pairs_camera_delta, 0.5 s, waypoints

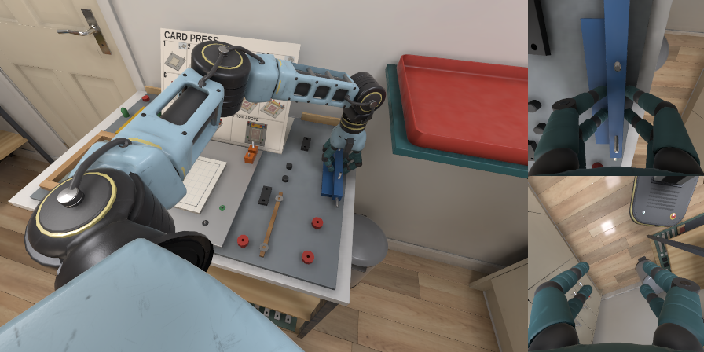R 429 334 211, 0 64 77, -77 -49 41, 70, tips 19 -43 131, 19 43 131, -19 43 131, -19 -43 131. L 211 -33 669, 0 64 77, 98 16 -14, 19, tips 19 18 131, 19 -18 131, -19 -18 131, -19 18 131. Base. Head 47 50. Camera 530, 0 -64 -77

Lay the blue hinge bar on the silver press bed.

R: position x=+0 y=+0 z=+0 grip=-1 thumb thumb_x=+0 thumb_y=+0 thumb_z=+0 index index_x=+0 index_y=+0 index_z=+0 middle middle_x=+0 middle_y=+0 middle_z=+0 ring ring_x=+0 ring_y=+0 ring_z=+0 | L: position x=-1 y=-8 z=-8 rotation rx=+0.0 ry=+0.0 rz=-0.1 grip=-19 thumb thumb_x=+0 thumb_y=-35 thumb_z=-25 index index_x=+0 index_y=+49 index_z=-43 middle middle_x=+0 middle_y=+48 middle_z=-43 ring ring_x=+0 ring_y=-49 ring_z=-43 | base forward=+0 left=+0 turn_left=+0.0
